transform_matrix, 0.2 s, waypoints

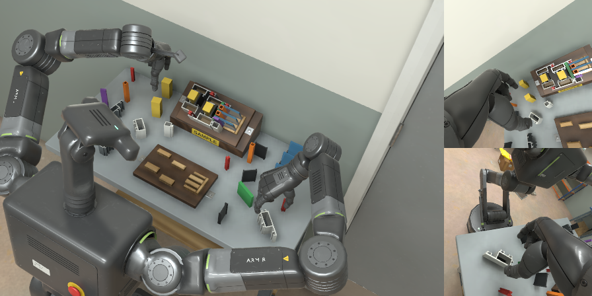R 389 -323 127, -1 -1 -100, -70 71 0, 44, tips 15 5 125, 15 84 126, 6 44 74, -10 40 66, -21 39 60. L 498 97 290, 0 0 -100, -97 -22 0, 48, tips 15 -4 125, 15 -89 126, 6 -44 75, -10 -41 66, -21 -40 60. Base. Camera -345 -509 1277, 57 27 -78, 50 -86 7
right matrix: -0.709 -0.705 -0.007 0.389 -0.705 0.709 -0.006 -0.323 0.009 0.001 -1.000 0.127; gripper: 0.044; thumb: 0.015 0.005 0.125; index: 0.015 0.084 0.126; middle: 0.006 0.044 0.074; ring: -0.010 0.040 0.066; little: -0.021 0.039 0.060
left matrix: 0.224 -0.975 0.002 0.498 -0.975 -0.224 0.003 0.097 -0.003 -0.002 -1.000 0.290; gripper: 0.048; thumb: 0.015 -0.004 0.125; index: 0.015 -0.089 0.126; middle: 0.006 -0.044 0.075; ring: -0.010 -0.041 0.066; little: -0.021 -0.040 0.060
base: 0.000 0.000 0.000

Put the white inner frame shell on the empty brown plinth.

right matrix: -0.709 -0.705 -0.004 0.389 -0.705 0.709 -0.004 -0.324 0.006 0.000 -1.000 0.083; gripper: 0.036; thumb: 0.015 0.009 0.125; index: 0.015 0.080 0.126
left matrix: 0.365 -0.931 0.000 0.495 -0.931 -0.365 0.004 0.136 -0.004 -0.002 -1.000 0.251; gripper: 0.038; thumb: 0.015 -0.005 0.125; index: 0.015 -0.088 0.126; middle: 0.006 -0.044 0.074; ring: -0.010 -0.040 0.066; little: -0.021 -0.038 0.060
